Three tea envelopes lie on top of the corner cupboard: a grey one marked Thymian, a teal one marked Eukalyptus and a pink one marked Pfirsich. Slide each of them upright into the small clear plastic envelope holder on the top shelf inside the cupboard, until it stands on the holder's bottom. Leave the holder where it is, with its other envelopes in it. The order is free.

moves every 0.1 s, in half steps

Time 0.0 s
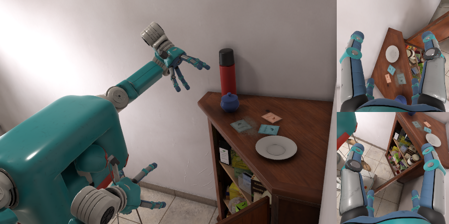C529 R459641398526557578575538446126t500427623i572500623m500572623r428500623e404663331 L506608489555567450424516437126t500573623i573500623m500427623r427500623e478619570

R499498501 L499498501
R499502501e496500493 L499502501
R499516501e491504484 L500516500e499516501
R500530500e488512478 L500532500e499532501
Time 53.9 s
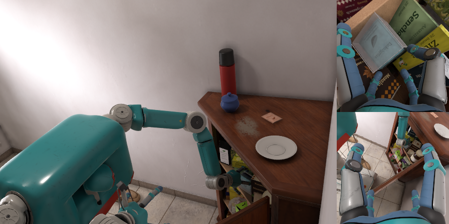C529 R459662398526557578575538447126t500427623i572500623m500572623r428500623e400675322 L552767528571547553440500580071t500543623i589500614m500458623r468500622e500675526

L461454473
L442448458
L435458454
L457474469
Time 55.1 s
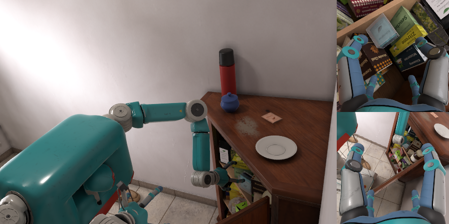C529 R459662398526557578575538447126t500427623i572500623m500572623r428500623e400675322 L534749515565554554431511572112t500563623i566500623m500437623r437500624e503661530

L438402465459464497500
L440398468458464495500
L447390470456466494500
L452384471456466494500
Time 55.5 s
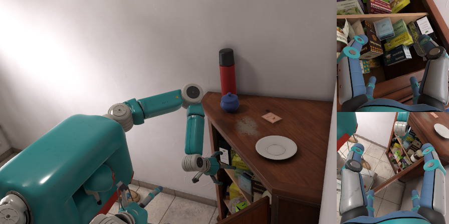C529 R459662398526557578575538447126t500427623i572500623m500572623r428500623e400675322 L521727507553568550417532545118t500566623i566500623m500435623r434500623e501648539

L461380476456466491500
L472380482458466490500
L492386491459466488500
L511392500462464486500
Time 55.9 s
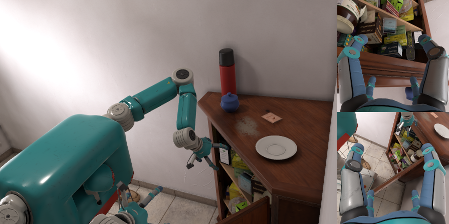C529 R459662398526557578575538447126t500427623i572500623m500572623r428500623e400675322 L516702503547579539413547510118t500566623i566500623m500435623r434500623e495634550

L538402511465460486500
L562412519467458485500
L581424526468456486500
L593434533468456486500
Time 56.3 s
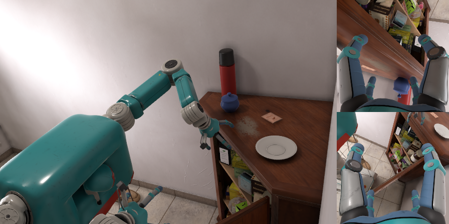C529 R459662398526557578575538447126t500427623i572500623m500572623r428500623e400675322 L528684506545583533421554471118t500566623i566500623m500435623r434500623e487627558

L603448541468456486500
L609462547469456485500
L613478551469458485500
L618490554471458483500
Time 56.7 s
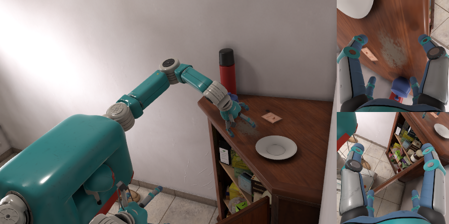C529 R459662398526557578575538447126t500427623i572500623m500572623r428500623e399675322 L551676515543586528442550436118t500566623i566500623m500435623r434500623e485626559

L619500559472458482500
L614506558472460482500e522510477
L596506551475466482500e522512477
L569502537482476487500
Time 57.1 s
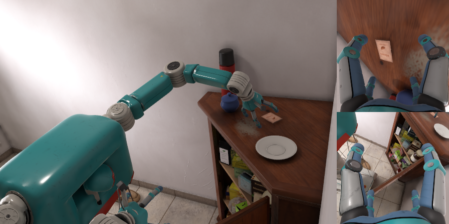C529 R459662398526557578575538446126t500427623i572500623m500572623r428500623e399675322 L575677527546585524470540413118t500566623i566500623m500435623r434500623e490629555

L537502520490488493500
hold
hold
hold
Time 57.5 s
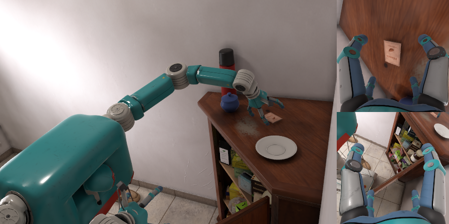C529 R459662398526557578575538447126t500427623i572500623m500572623r428500623e400675322 L580677529548585523477537410118t500566623i566500623m500435623r434500623e491630553

L515502513
L533506527
L551510537
L560512545
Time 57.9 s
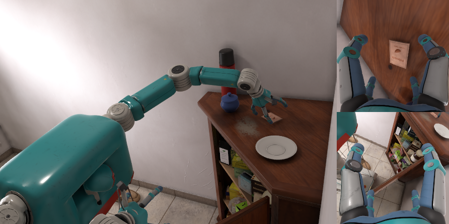C529 R459662398526557578575538447126t500427623i572500623m500572623r428500623e400675322 L587679534548585523476537410118t500566623i566500623m500435623r434500623e494633550

L555516542
L541520533
L522518518
L505512506
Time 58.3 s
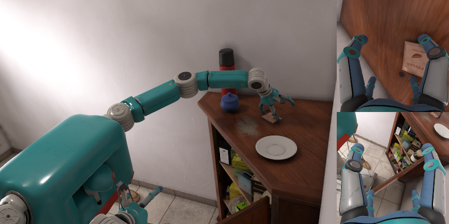C529 R459662398526557578575538447126t500427623i572500623m500572623r428500623e400675322 L596684541547585523476537410118t500566623i566500623m500435623r434500623e499637543

hold
hold
hold
L497500500t500494500i496500500m500504500r504500500
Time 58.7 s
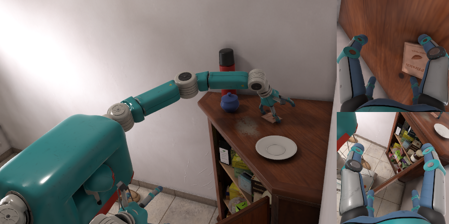C529 R459662398526557578575538447126t500427623i572500623m500572623r428500623e400675322 L596684541548585523476537410117t500566623i566500623m500435623r434500623e499638543

L496504498t500493500i495500500r505500500
L493508498m500504500r505500500
L494508497i496500500m500504500r505500500
L497508497
